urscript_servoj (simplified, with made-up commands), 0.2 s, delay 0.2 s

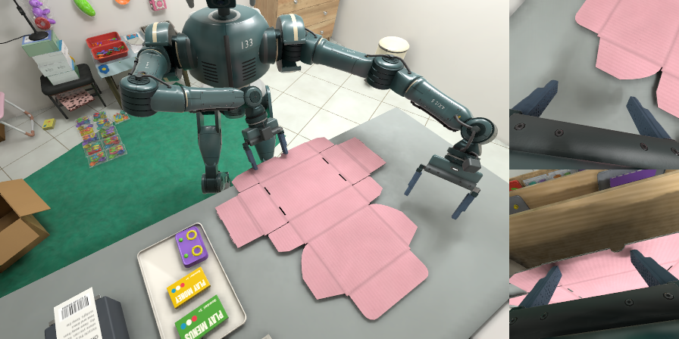R joints 101 3 -105 115 -120 71 -84, 373 106 17, 47 26 -84, -43 90 4, 110. L joints 87 56 -85 36 -61 73 -74, 609 517 49, 45 -38 -81, -73 -67 -9, 110. Torso joints 253. Base. Camera 907 11 661, -61 5 -79, 10 99 -2
right: servoj([1.7548, 0.0446, -1.8286, 1.9999, -2.0957, 1.2357, -1.4659])
right: rq_move(0)
left: servoj([1.5122, 0.9717, -1.4770, 0.6239, -1.0682, 1.2742, -1.2955])
left: rq_move(0)
set_torso([0.253])
set_base([0.000, 0.000, 0.0000])

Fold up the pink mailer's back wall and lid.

right: servoj([1.7344, 0.0425, -1.8477, 1.9877, -2.1181, 1.2183, -1.4626])
left: servoj([1.4941, 0.9726, -1.4740, 0.6270, -1.0626, 1.2606, -1.3017])
